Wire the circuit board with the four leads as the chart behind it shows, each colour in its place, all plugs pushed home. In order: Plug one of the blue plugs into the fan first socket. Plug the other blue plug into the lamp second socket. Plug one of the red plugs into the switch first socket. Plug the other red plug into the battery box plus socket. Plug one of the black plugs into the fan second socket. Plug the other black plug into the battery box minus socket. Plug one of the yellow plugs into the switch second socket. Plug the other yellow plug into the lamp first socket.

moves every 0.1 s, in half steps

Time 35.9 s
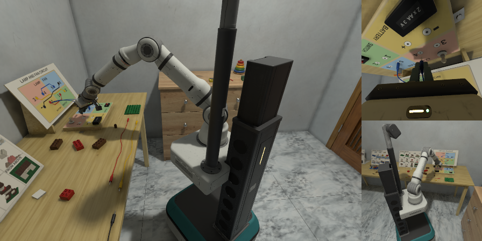C531 R357625486443577529455500411009e469533454

R500504500
hold
R500500500
hold
hold
R499510502
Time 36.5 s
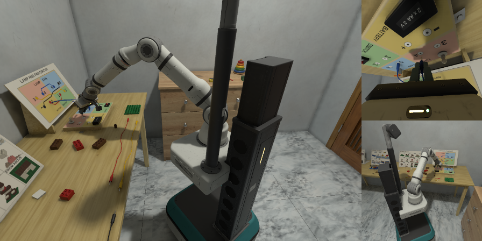C531 R357625486443577529455500411009e469533454

R497518505
R497520505
R499512502
R500508500
R500510500
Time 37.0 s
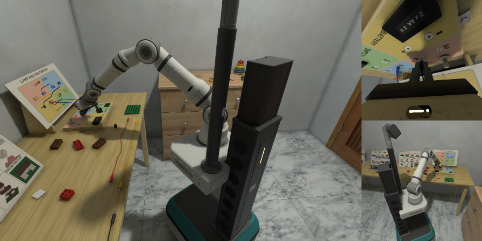C531 R356629487443577529455500411009e467535455

R500510500
R500510500
R500510500
hold
hold
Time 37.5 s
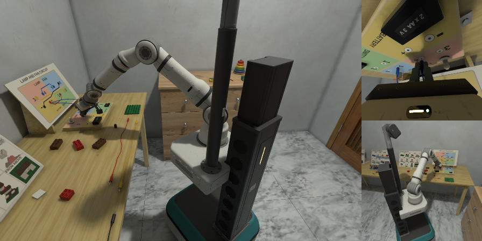C531 R356630487443576529455500411009e467535455

R500512500
R500520500
R500524500
R500526500
R500528500
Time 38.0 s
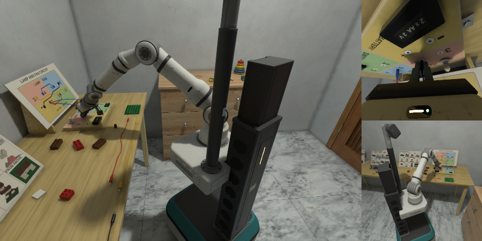C531 R356632487442576530455500411010e466536455

R500528500
hold
R502520499
R502514499
R502508499
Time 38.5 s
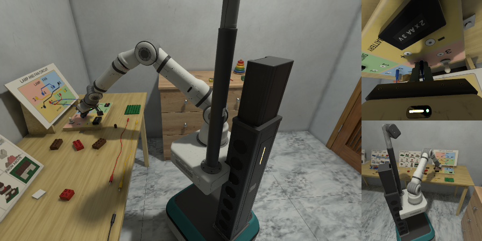C531 R356632487442576530455500411009e466536455

R502502499
R502500499498500499500
R502498499
hold
hold
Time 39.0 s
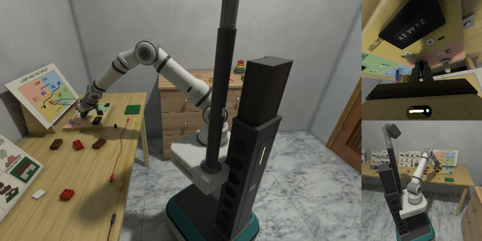C531 R356632487442577529455500411009e466536455

R502498499500500500516
hold
hold
hold
R502498499
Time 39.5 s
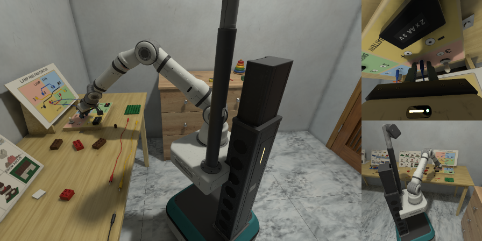C531 R356632487442577529455500411025e466536455

R511486495
R524472489
R539458484499498498500
R547454484499496496500
R543460489498492494500
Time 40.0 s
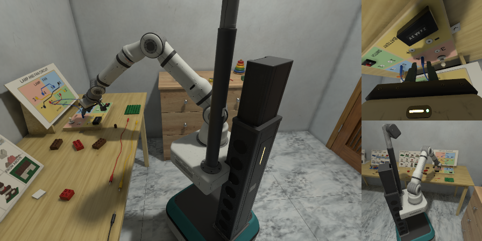C531 R364624484443577527457500410025e473529453

R534472496497488490500
R526482503495486489500
R525488505495484489500
R523488508496480487500
R522490510497476482500
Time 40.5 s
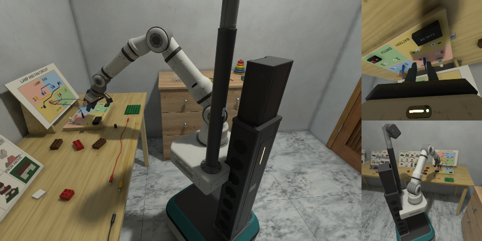C531 R371620485448584517470500405025e479523455

R523488514496470478500
R526488517494464475500
R530486522495458470500
R532488524498454467500
R533490526502452464500
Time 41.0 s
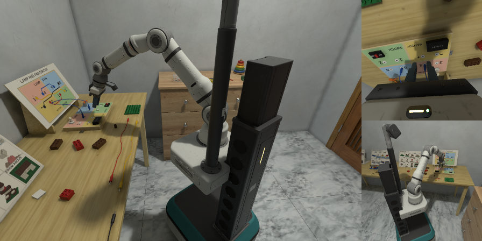C531 R378617490468595499503500400025e479525461

R535490527504452463500
R535494525506452465500
R537494524509452466500
R537496520513452467500
R539496518515452468500
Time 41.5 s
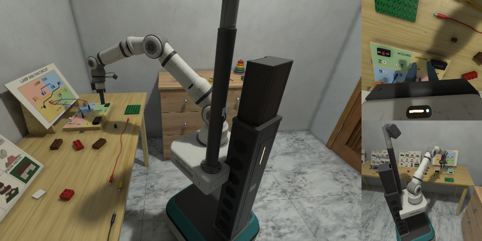C531 R387615496498600499544500410025e473531465

R541498513518452470500
R543498512520452471500
R544500508523452472500
R542502502526452475500
R543502497528452477500
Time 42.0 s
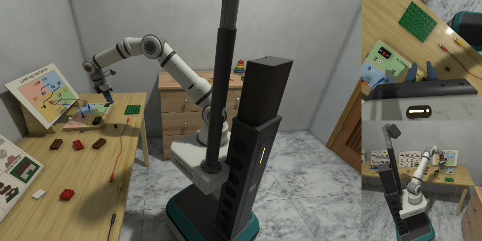C531 R398615498518596522577500436025e472531461

R544504493529452479500
R543506491530454483500
R543508491531454486500
R542508487534452488500
R542512485534452490500
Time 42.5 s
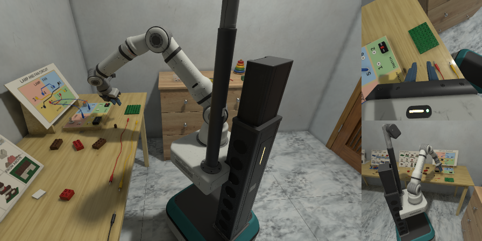C531 R409617496515583554596500473025e479523451

R542516485535452492500
R542520485534454494500
R541528483530460497500
R538536482523466501500
R533542486515478502500
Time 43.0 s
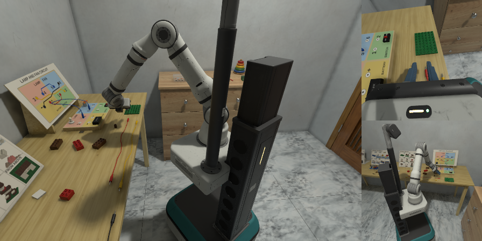C531 R418624491494566575600500508025e485517444

R524542489
R513536494502498499500
R505526496
R502514499
R500506500
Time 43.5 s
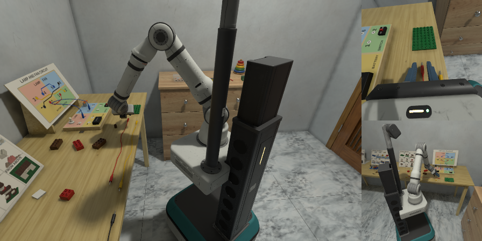C531 R421630490492565576599500510025e482519443

hold
hold
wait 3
R500510500
R500522500
R501532502
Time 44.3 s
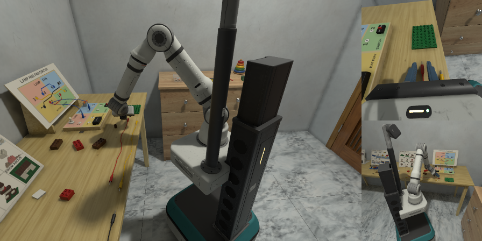C531 R421633490492565576599500510025e481520443

R501534502
R500530500500498500500
R500524500
R500516500
R500510500500500500474
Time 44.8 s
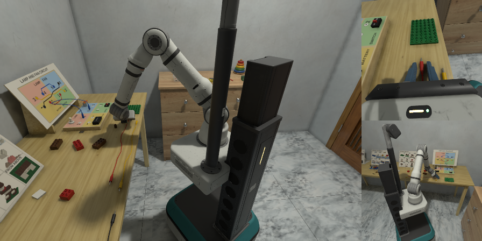C531 R421640491492565576599500511025e477524443

hold
hold
R498502501
hold
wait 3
R500484500
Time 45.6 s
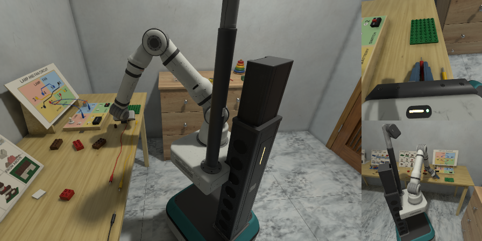C531 R421640491492564576599500511009e476524443

R501462502
R501432504496502501500
R500412506492508500500
R497396509481516499500
R493390511468524499500
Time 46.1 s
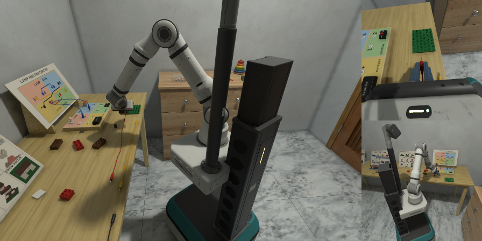C531 R421623492495569572600500506009e488516444

R483392513458532500500
R476398516452536502500
R463406515451536504500
R453408516450536509500
R440418516452536513500
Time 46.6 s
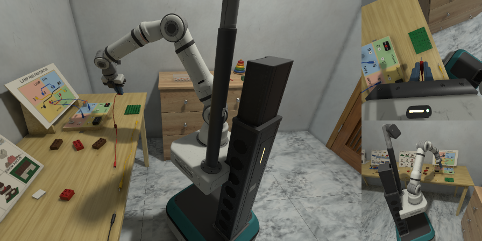C531 R414597495509592539597500476009e493513452

R432426518453536516500
R423438521455536518500
R416450525456538522500
R412474535457538523500
R415498543458538527500
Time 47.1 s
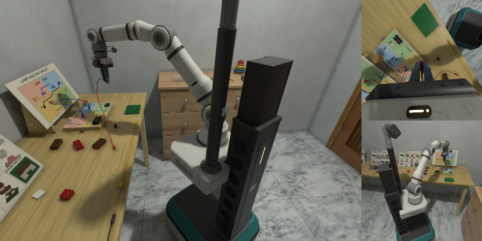C531 R395583501499600499585500447009e481525466

R426530552459538531500
R441558555462538532500
R458578554465538536500
R467588550467538537500
R467600541470538538500
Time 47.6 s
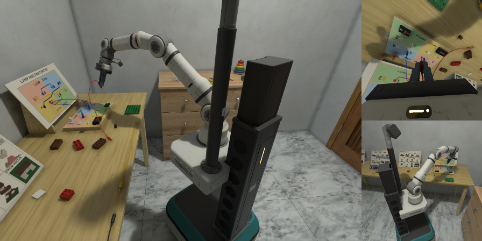C531 R381596514467590472564500423009e478534480

R460606535475536535500
R455602516483526526500
R454590499490516516500
R461572487496508507500
R471558486
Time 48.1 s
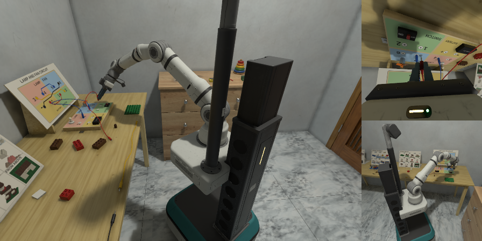C531 R370619517444577468548499412009e474542486

R483540491
R492528494
R497514497
R499506498
R500502500
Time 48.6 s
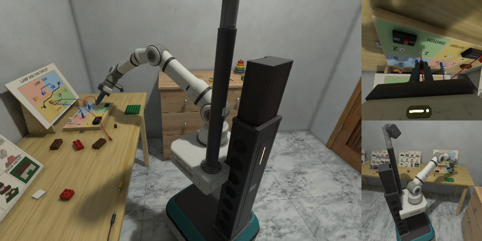C531 R367625516444577469548500412009e472545486

hold
hold
hold
hold
hold
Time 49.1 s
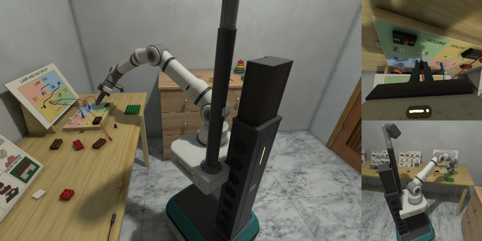C531 R367625516444577469548500412009e472545486

R501510498
R501520498
R501520498
R500512500
R500508500
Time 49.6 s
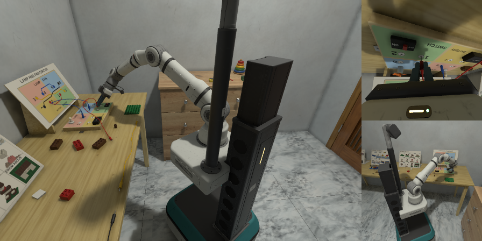C531 R367629516444577469548500412009e471546487

R500510500
R500510500
R502510499
R502510499
hold
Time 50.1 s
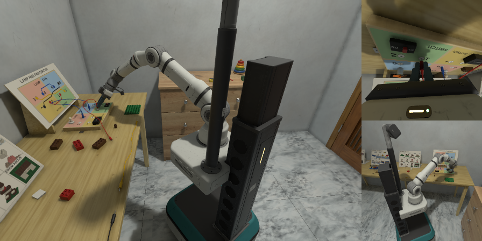C531 R367630516443576469548500412009e471547487

hold
hold
R502512499
R502518499
R502522499
